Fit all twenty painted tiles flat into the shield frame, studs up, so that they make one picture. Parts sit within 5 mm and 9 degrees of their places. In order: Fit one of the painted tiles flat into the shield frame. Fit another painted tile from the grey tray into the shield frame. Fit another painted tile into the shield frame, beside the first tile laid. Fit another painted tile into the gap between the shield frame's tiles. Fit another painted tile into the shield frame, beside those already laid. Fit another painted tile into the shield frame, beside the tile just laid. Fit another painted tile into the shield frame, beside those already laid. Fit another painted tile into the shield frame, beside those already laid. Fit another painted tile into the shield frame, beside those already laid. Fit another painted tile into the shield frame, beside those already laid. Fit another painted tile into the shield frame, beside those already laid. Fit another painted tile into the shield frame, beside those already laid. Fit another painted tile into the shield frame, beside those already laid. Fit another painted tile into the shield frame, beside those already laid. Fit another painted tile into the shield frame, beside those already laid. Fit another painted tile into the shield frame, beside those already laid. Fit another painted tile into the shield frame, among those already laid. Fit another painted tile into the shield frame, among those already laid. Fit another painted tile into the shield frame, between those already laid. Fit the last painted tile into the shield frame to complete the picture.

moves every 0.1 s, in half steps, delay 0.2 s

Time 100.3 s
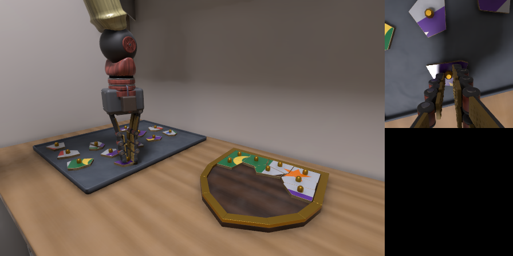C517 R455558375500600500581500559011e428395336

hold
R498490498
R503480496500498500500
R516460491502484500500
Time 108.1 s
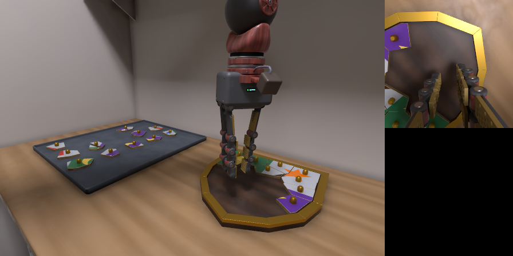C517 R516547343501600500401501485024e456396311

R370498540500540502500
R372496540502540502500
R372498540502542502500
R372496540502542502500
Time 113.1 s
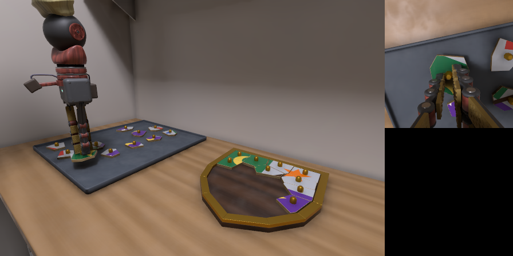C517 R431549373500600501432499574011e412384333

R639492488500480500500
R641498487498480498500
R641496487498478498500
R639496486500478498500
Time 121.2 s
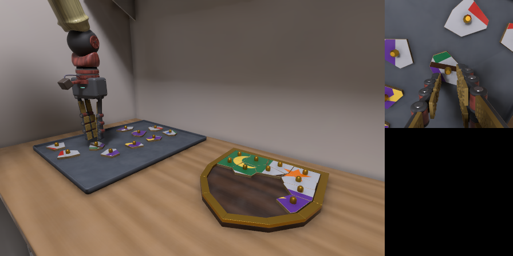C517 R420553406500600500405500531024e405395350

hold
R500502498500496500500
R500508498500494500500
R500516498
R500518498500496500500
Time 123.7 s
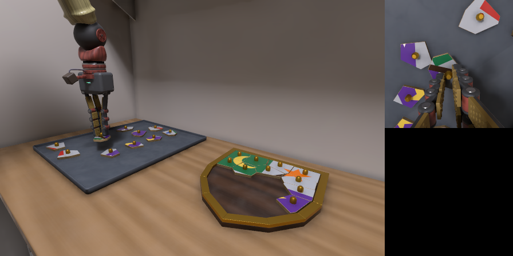C517 R432548401500600500413499550010e411391344

R625498443498568498500
R626498441498570498500
R626496441500570498500
R626496441500570498500
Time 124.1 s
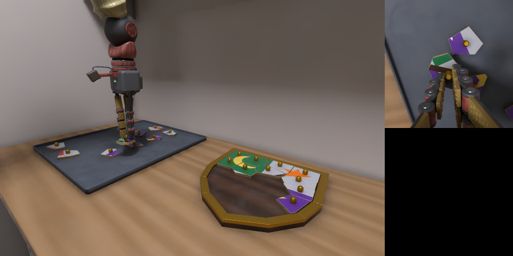C517 R458547390499600500446500584010e425392338

R626498441498568498500
R625498443498568498500
R625498443498570498500
R625496443498570498500
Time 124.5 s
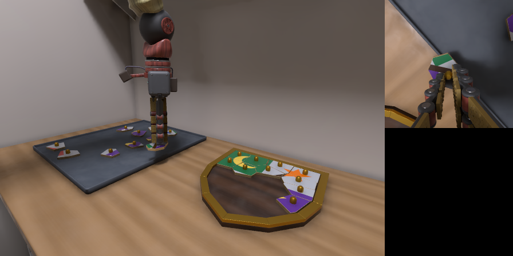C517 R483547378499600500491500600010e439394331

R623498443498570498500
R625496443498570498500
R625498443498570498500
R623498444498568498500
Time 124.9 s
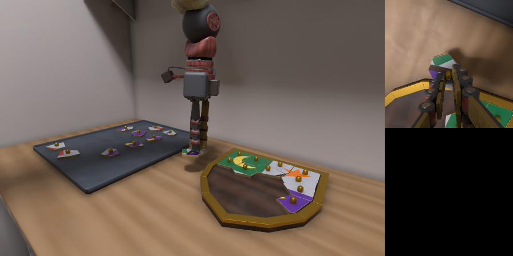C517 R509547366499600500539500592010e452400324

R619502446499566496500
R612506448499562496500
R592518457500552498500
R569526469500540498500
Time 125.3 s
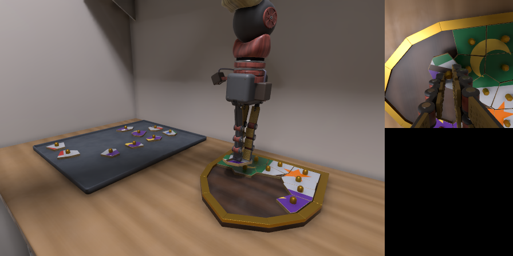C517 R533548355499600500576501565010e465408317

R540526481498524498500
R520514492499512496500
R503504496
R498498500500502498500
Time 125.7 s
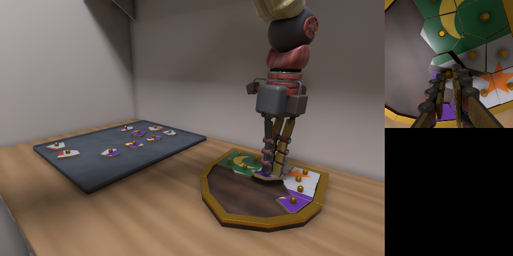C517 R544553351499600500587501549010e471415315

hold
hold
hold
hold
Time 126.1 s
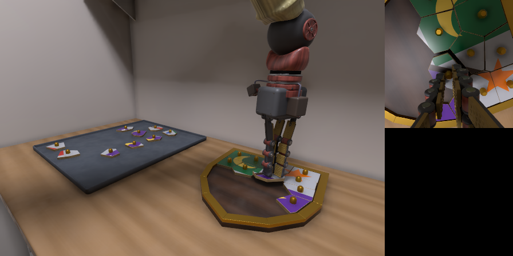C517 R544554351500600500588500547010e471416315

hold
R492494498
hold
hold
hold
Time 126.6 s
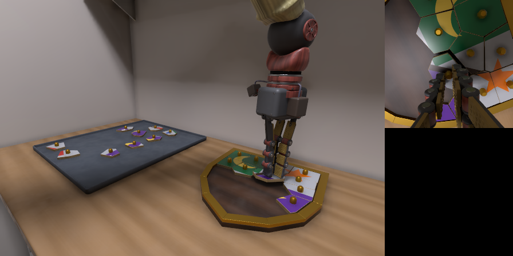C517 R544554351500600500588500547010e471416315

R498498500500498500500
R498500500
R498504500500498500500
R498508500
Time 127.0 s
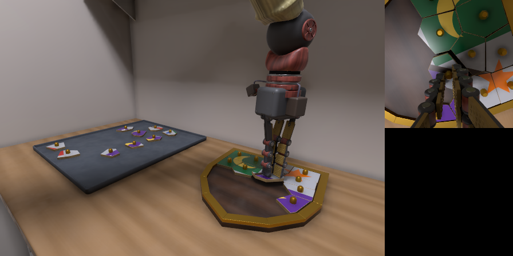C517 R544554351500600500588500548010e471416315

R498510500
R498508500
R498502500
R498500502
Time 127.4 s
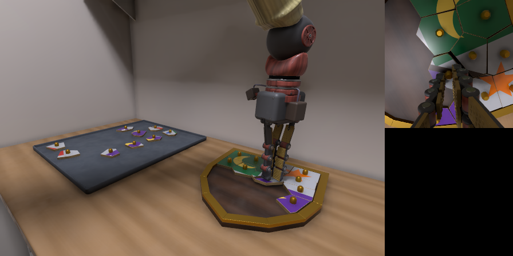C517 R544557351500600500587500548010e472418316

R500498502
hold
R498498500
hold
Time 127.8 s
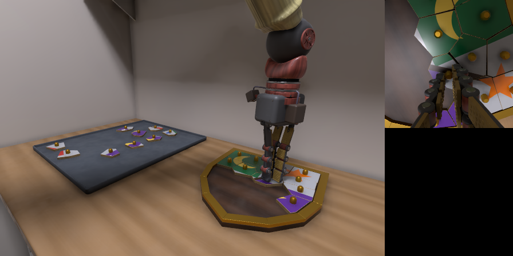C517 R544557352500600500587500548010e472419316

hold
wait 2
R496498497500498500514
hold
R496498499500500500500
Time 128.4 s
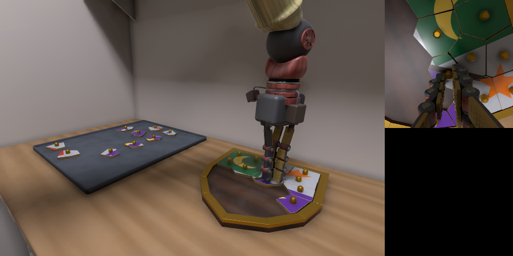C517 R544557352500600500587500549010e472419316

hold
hold
hold
hold
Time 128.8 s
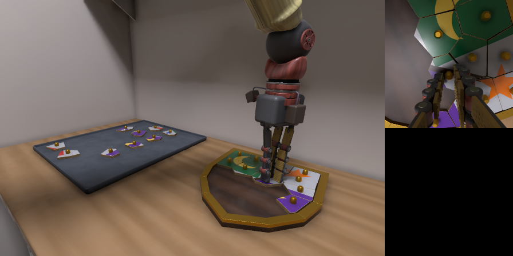C517 R544557352500600500587500549023e472419316

hold
R498492498
R498486498
R491470502
R477450512500496500500
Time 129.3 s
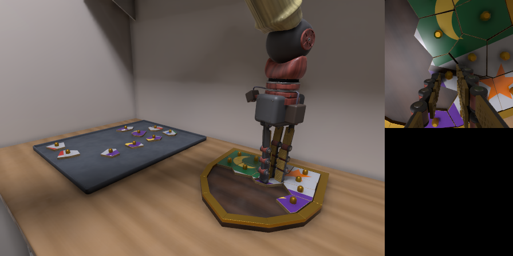C517 R544557351500600500587500549024e472418316

R450444527500492500500
R418456545500488500500
R394474561500484500500
R385486569500482500500
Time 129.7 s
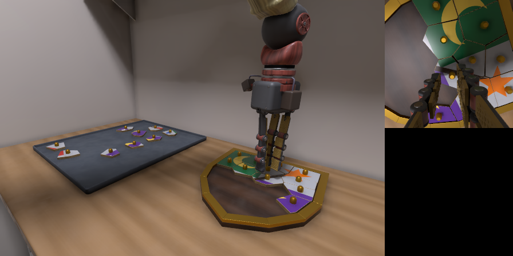C517 R538549355500600500585500552024e465409318

R381494568500482502500
R381496568500482502500
R381496568500482502500
R379496568502482502500
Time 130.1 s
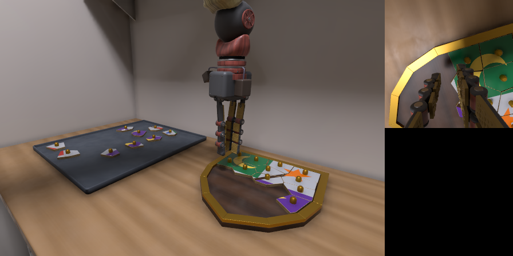C517 R515547369501600500579500562024e453401326

R379496568502480502500
R381496568502480500500
R381498568500482500500
R380498570500482502500
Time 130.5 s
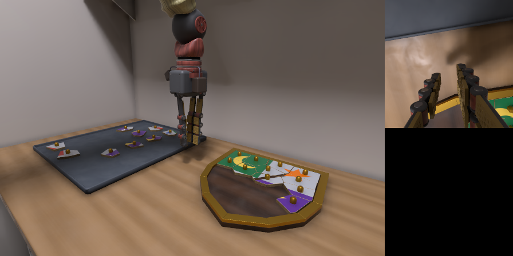C517 R491546383500600500570500572024e440397334

R383500569500482502500
R385504565502482502500
R399512558502484502500
R420524545502488502500
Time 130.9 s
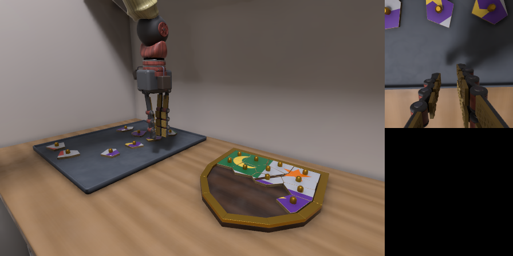C517 R467547397501600499560500580024e428396342

R447528530502492502500
R473522515
R491510506502498500500
hold
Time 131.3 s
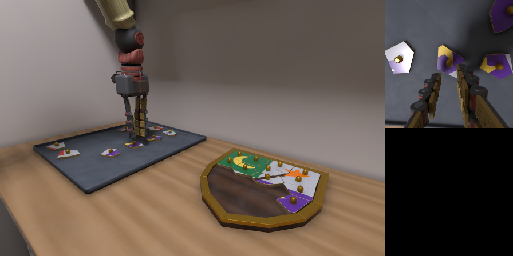C517 R452552406500600499553500585024e422400348

hold
hold
hold
hold
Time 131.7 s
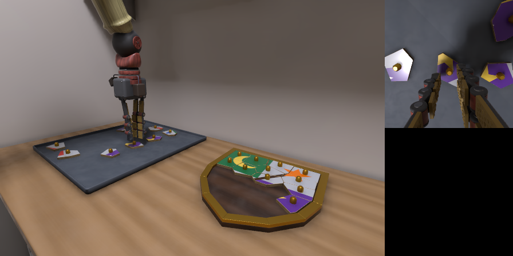C517 R451553407500600500553500585024e422400349

hold
R503496496
R505498497
R503498496
hold
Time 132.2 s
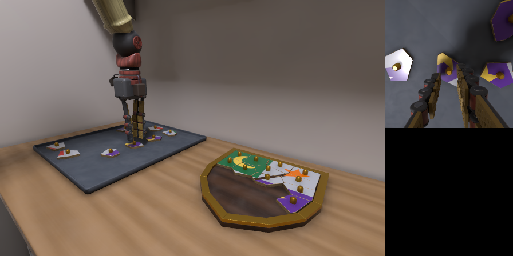C517 R452553407500600500553500585024e422400349

hold
R500502498
R500508498
R501514496
R500516498
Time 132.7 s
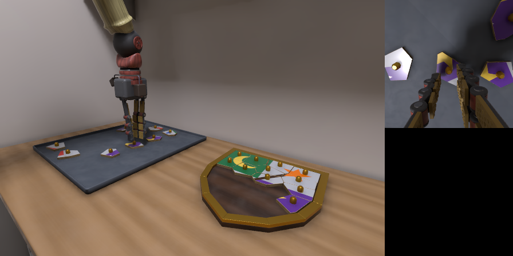C517 R452554407500600500553500585024e422401349

R500514498
R500508498500500500476
R500502498
hold
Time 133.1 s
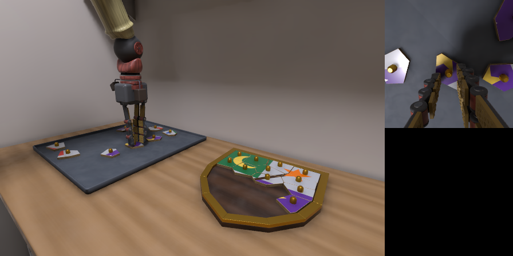C517 R452558407500600500553500585024e423403350

hold
hold
hold
hold
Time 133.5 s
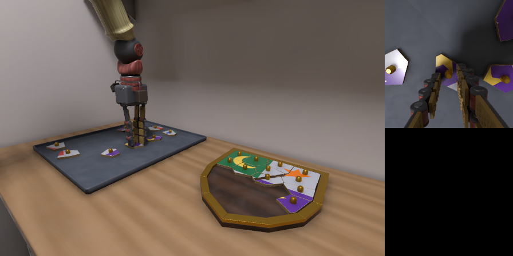C517 R452558407500600500553500585020e423404350

hold
hold
hold
hold
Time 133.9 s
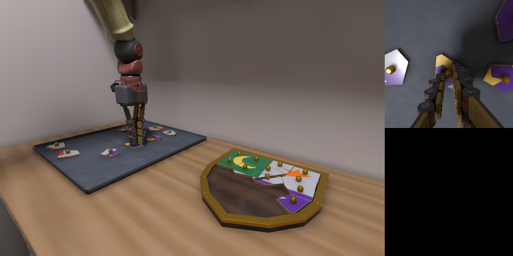C517 R452558407500600500553500585011e423404350

R499490496
R501482496
R512462488500496500500
R531448477500490500500
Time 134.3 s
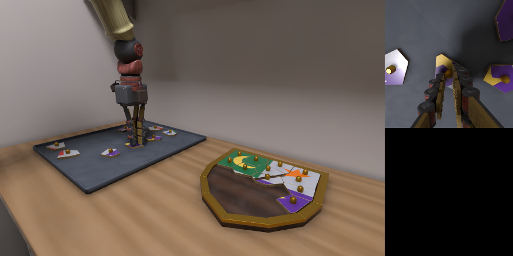C517 R452557406500600500553500585011e423402350

R559448459502482500500
R583464441500474502500
R599480430500468502500
R606490427498466500500
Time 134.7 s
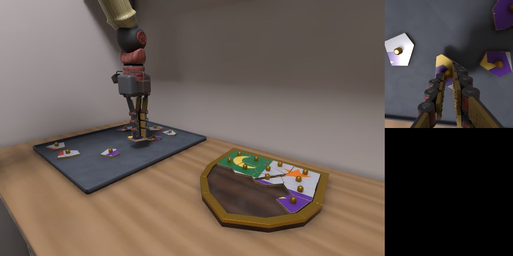C517 R460548401500600501545499589011e427396342

R606496425498466498500
R604498425498466498500
R604498425500466498500
R604496425498466498500
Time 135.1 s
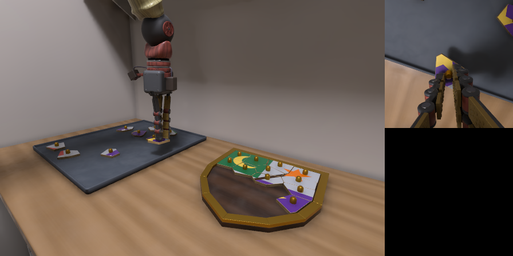C517 R481547387499600500523500597011e439396334

R606496425498466498500
R606496427498466498500
R606498427500466500500
R602498426498466500500
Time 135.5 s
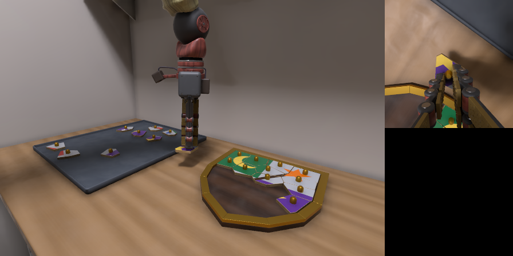C517 R503547372500600500499500600011e451399325

R604496427498466498500
R602496426498466498500
R600502428500466498500
R595508433500468498500
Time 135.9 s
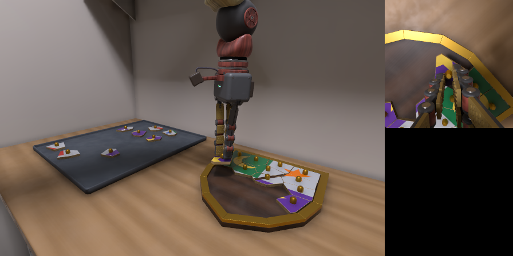C517 R525547357499600500475500597011e462405317

R578520446500474498500
R557524458498482498500
R531524476498490498500
R514512489501494496500
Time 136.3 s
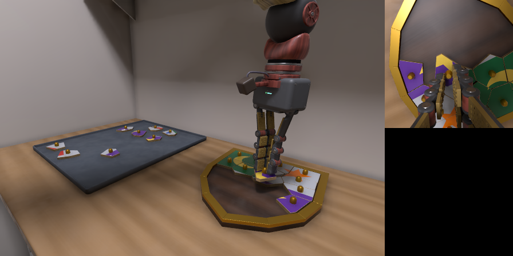C517 R543551344498600500456499590011e471413311

R503504496
hold
hold
hold
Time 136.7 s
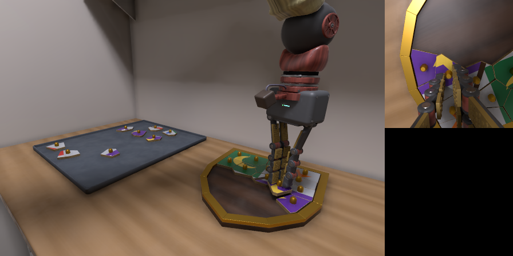C517 R547554342500600500452500588011e473415310

hold
R496496501
R494494501
hold
hold
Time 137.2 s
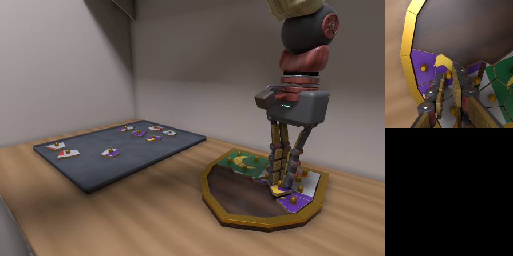C517 R547554342500600500452500588011e472415310

hold
hold
R498498500
R498500500500498500500
R498504500
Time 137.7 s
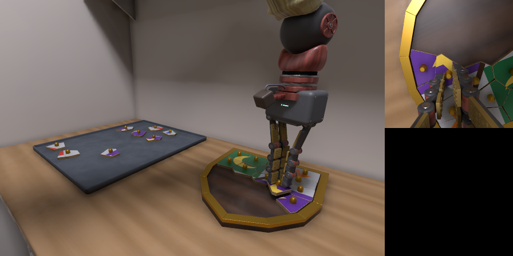C517 R546554342500600500452500588011e472415310

R498508498
R496508497
R496508497
R496508499
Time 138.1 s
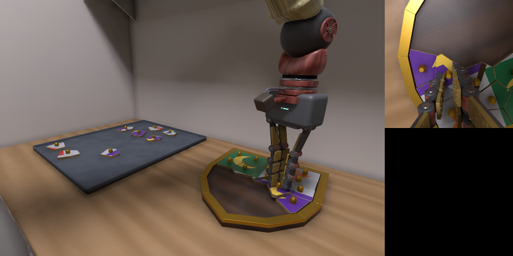C517 R547555342500600500452500588011e473416310

R498508500
R498508500
R498508500
hold
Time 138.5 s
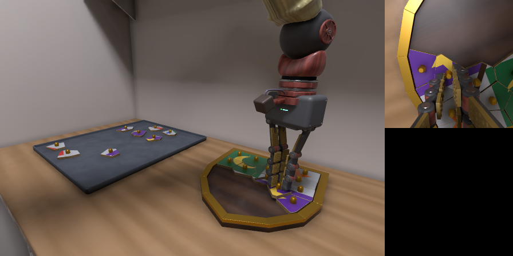C517 R547556342500600500452500588011e473417311

hold
R496504497
R496498497
R496490497
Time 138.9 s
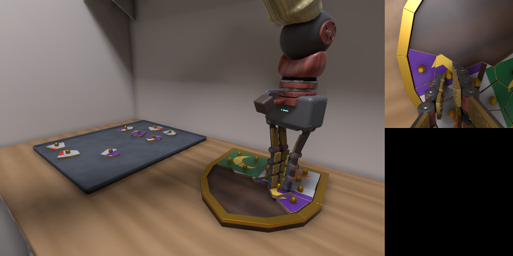C517 R547556342500600500452500588011e473418311

R496484497
R494482497
R493484497
hold
